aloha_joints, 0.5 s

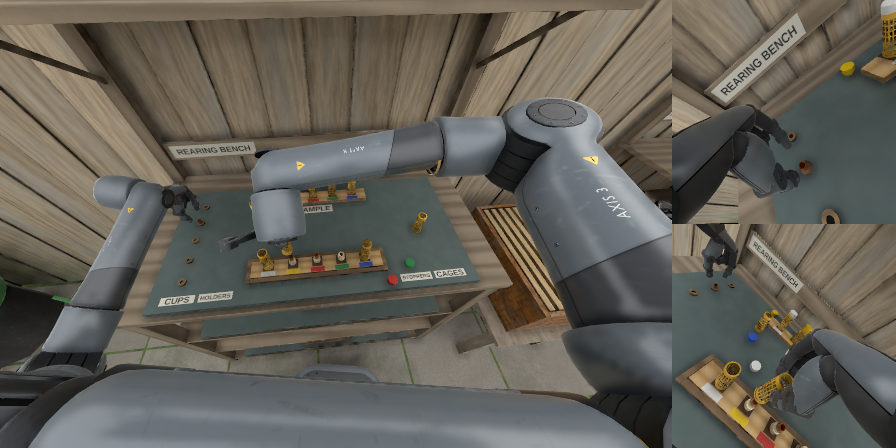R joints 92 26 -82 105 -125 74 -94, 420 149 169, 0 0 -100, 95 32 0, 19, tips 17 28 123, 25 64 124, 6 64 125, -13 42 57. L joints 2 43 6 99 36 -66 12, 554 488 78, 0 -1 -100, -99 -16 0, 18, tips 17 -23 124, 26 -70 125, 6 -44 75, -13 -40 67. Torso joints 735. Base. Head 3 53. Camera 124 5 621, 60 3 -80, 5 -100 0
[0.035, 0.745, 0.109, 1.733, 0.632, -1.159, 0.218, 0.18, 0.017, -0.023, 0.124, 0.026, -0.070, 0.125, 0.006, -0.044, 0.075, -0.013, -0.040, 0.067, 1.609, 0.454, -1.436, 1.825, -2.188, 1.300, -1.638, 0.20, 0.017, 0.028, 0.123, 0.025, 0.064, 0.124, 0.006, 0.064, 0.125, -0.013, 0.042, 0.057, 0.735, 0.000, 0.000, 0.000, 0.054, 0.924]

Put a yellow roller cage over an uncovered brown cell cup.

[0.035, 0.745, 0.109, 1.733, 0.632, -1.159, 0.218, 0.18, 0.017, -0.023, 0.124, 0.026, -0.070, 0.125, 0.006, -0.044, 0.074, -0.013, -0.040, 0.066, 1.613, 0.435, -1.462, 1.835, -2.222, 1.315, -1.620, 0.04, 0.018, 0.036, 0.122, 0.025, 0.061, 0.123, 0.006, 0.059, 0.123, -0.013, 0.042, 0.057, 0.735, 0.000, 0.000, 0.000, 0.057, 0.924]
